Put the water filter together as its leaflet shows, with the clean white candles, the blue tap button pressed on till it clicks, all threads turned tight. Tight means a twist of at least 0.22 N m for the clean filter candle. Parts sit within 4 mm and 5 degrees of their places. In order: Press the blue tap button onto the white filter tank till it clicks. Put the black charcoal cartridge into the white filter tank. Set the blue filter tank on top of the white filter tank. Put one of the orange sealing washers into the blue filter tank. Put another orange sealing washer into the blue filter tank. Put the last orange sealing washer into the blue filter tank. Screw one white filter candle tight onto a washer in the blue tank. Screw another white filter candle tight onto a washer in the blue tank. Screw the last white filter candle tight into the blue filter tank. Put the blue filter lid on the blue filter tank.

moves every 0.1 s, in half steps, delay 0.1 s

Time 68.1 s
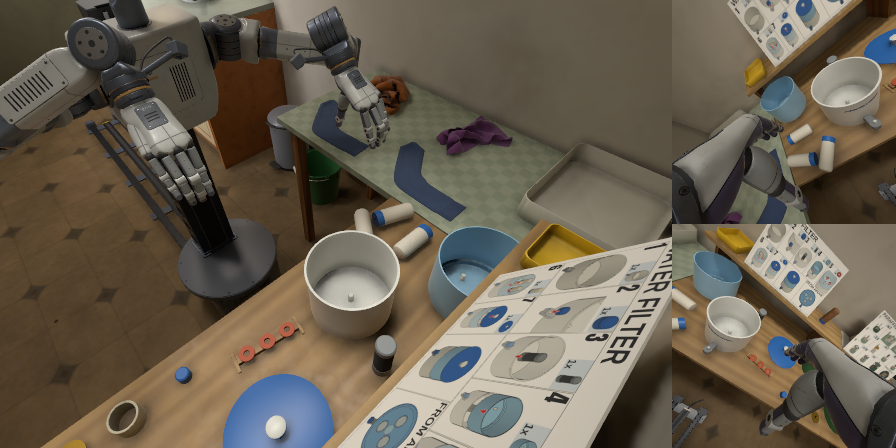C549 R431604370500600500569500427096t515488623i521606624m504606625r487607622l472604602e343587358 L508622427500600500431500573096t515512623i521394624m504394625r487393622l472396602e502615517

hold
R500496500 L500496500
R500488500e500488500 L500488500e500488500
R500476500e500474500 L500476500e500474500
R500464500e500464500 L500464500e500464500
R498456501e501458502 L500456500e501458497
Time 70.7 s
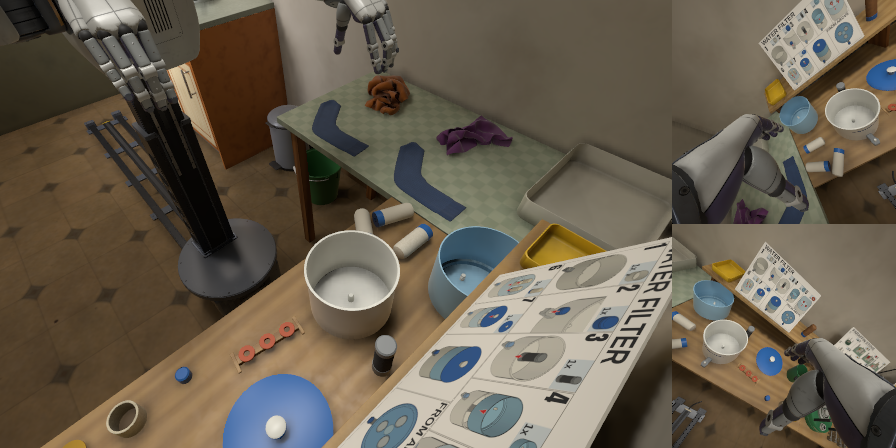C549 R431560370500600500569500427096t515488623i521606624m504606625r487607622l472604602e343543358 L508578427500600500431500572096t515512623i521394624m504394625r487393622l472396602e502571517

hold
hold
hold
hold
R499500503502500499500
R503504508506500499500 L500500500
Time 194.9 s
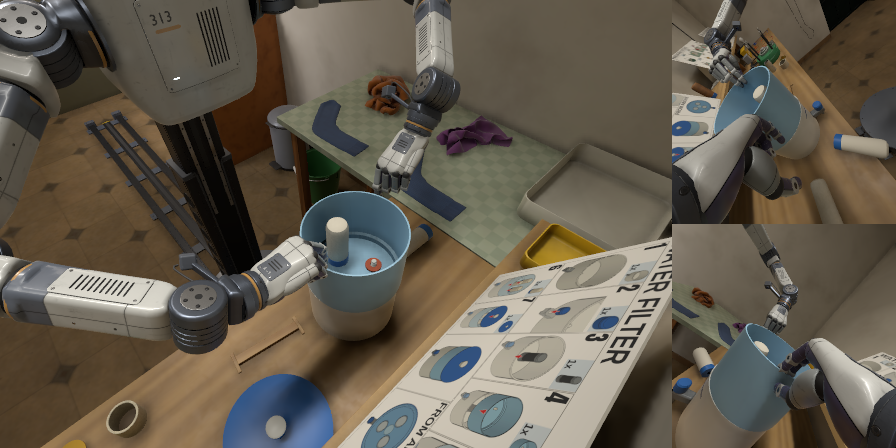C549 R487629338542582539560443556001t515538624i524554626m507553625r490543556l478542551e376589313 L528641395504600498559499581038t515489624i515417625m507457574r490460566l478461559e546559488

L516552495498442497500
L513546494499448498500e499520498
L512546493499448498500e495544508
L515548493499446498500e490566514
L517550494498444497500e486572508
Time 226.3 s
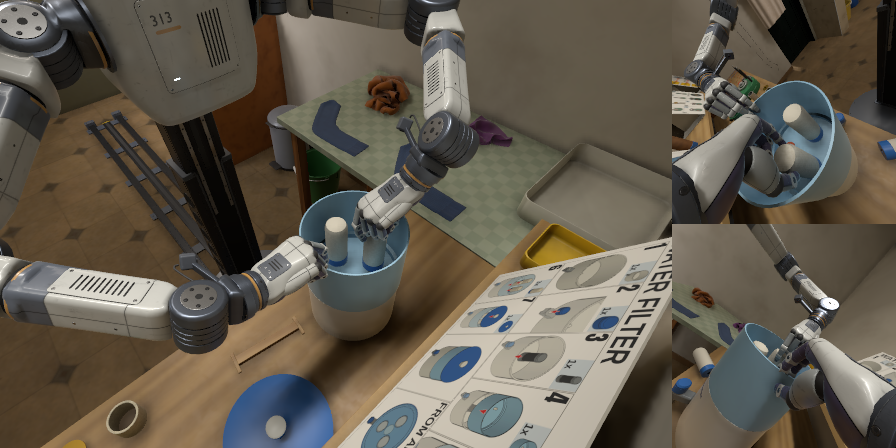C549 R487629338541582539560443556000t514537624i524553625m506553625r490543556l478542551e376589313 L516633360500600500598500518025t516482624i515427625m507455563r490458556l478458551e542565436

L500502500502602499500
L500502500501604497500e450496413
L500502500501602497500
L501502502501600497500
Rt503516494 L501500502502584499500e465490451
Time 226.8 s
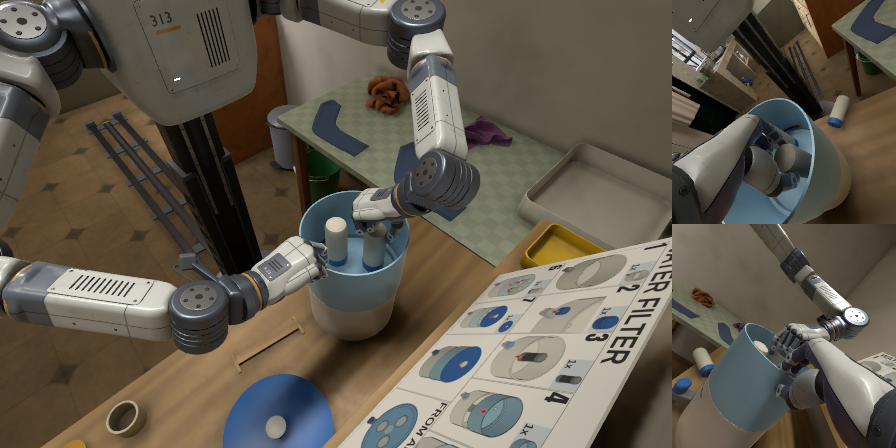C549 R487629338541582539560443556000t514538623i524553625m506553625r490543556l478542551e376589313 L516633360499600499571500430025t516482624i515427625m507455563r490458556l478458551e530565416

L502500499503562498500
L502500499501534497500
L502500499499512498500
hold
hold
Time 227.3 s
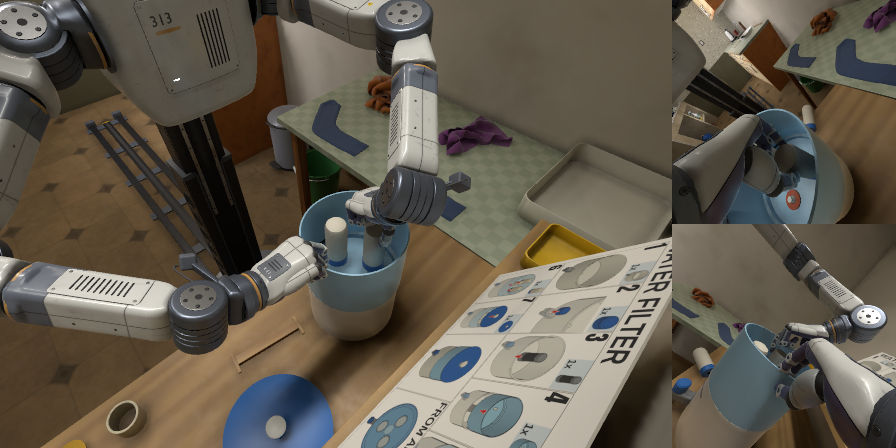C549 R487629338542582539560443556000t515537623i524553625m506553625r490543556l478542551e376589313 L516633360499600500539500408025t516482624i515427625m507455563r490458556l478458551e527563412

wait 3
L502502499
hold
hold
L502500499t500487498i502513498r500499500
L503498498500496500500t500496500i501504500
L503498498500480500500t500501500i500499500r500501500
L502500499500458500500t501504500i500498500r500501500e512498516
L502500499499430498500t501505500i500496500
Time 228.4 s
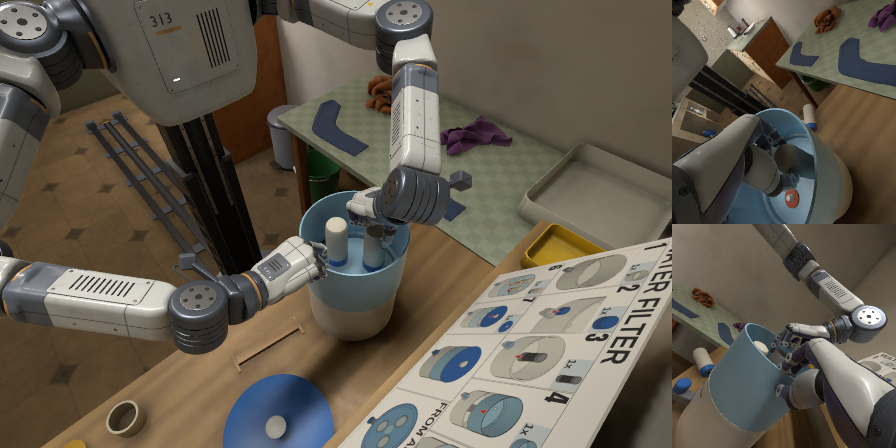C549 R487629338542582539560443556000t515538623i524553625m506553625r490543556l478542551e376589313 L516633360500600500549500413028t515483624i515425625m507455563r490458556l478458551e528564413

L500498500500408500500t500506500i499494500m500501505r500501504l500501504
L501500502500396500500t500504500i500494500m500500506l500501503e549510571
L501500502500394500500t500502500i500497500m500500506r500501507l501502505
L500498500498394501500m500500506l500500503e550496591
L498500501498392501500m500501505r500500504l500499503
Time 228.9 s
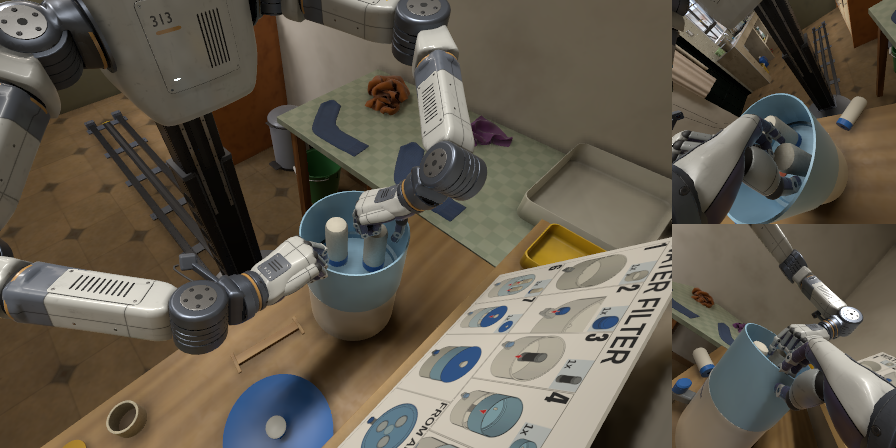C549 R487629338542582539560443556000t515538623i524553625m506553625r490543556l478542551e376589313 L517633360501600501599499484037t515489624i515418625m507456570r490460562l478460555e540565432

L498498501498392501500l500500502e539482596
L498500501498394501500t500499500r500500502
L499498498497408502500l501501502
Re501502502 L497498499497418499500e512446542
L497500499499426498500e502424515
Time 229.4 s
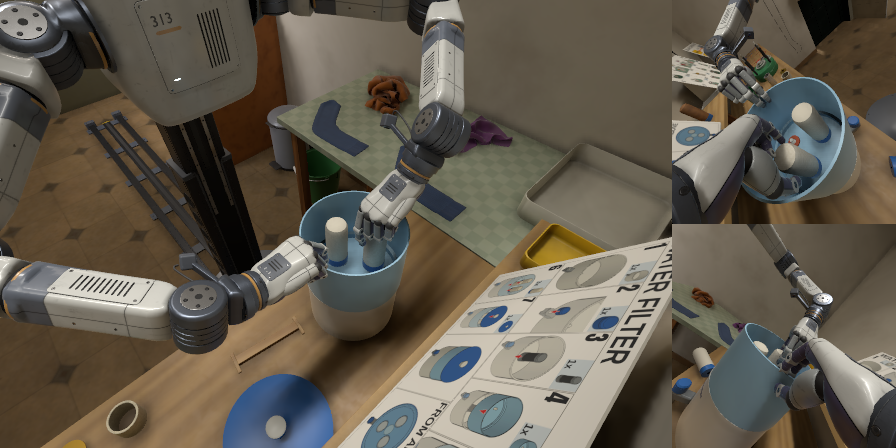C549 R487629338542582539560443556000t515537623i524553625m506553625r490543556l478542551e376589313 L517632359500600501571499571036t515488624i515418625m506457574r490460566l479460559e547556451

L497500499498440501500
L498500501498454501500
L501498502500458500500
L500500500500458500500e494472490
L497500499501454502500e506518513
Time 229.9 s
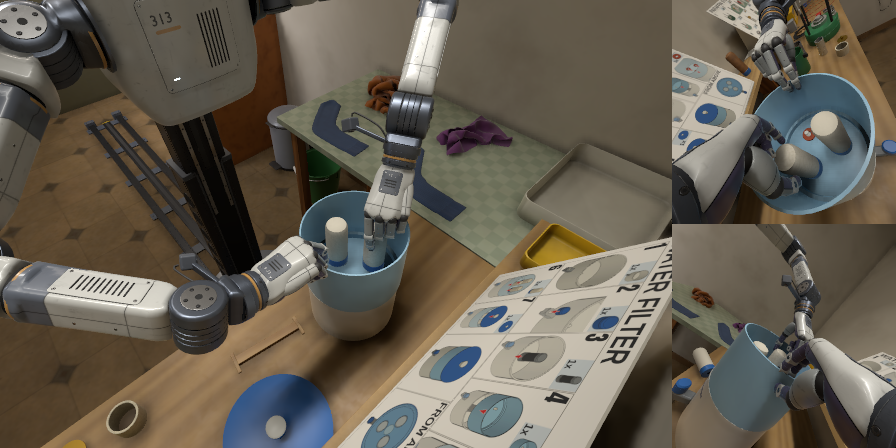C549 R487629338542582539560443556000t515537623i524553625m506553625r490543556l478542551e376589313 L517632360501600500527500596036t515488624i515418625m506457574r490460566l479461559e545542449

L498500501501442502500e513564525
L503500501500434500500
L505498497499424498500
L501498497499410498500
L501500497499398498500
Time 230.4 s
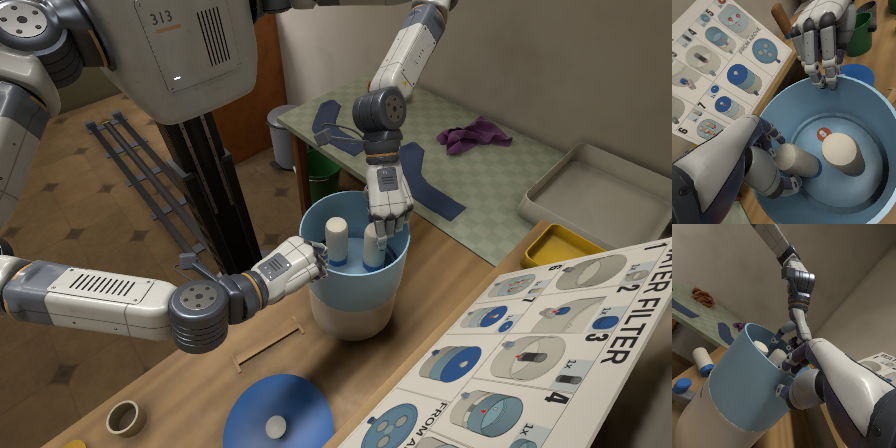C549 R487629338542582539560443556000t515537623i524553625m506553625r490543556l478542551e376589313 L516632360499600501467499594036t515488624i515418625m506457574r490460566l479461559e547556450

L501500497499394498500e477530422
L499500498502392499500
L498500501502392499500e462526408
L498502501502394499500
L498502501503394501500e456508419
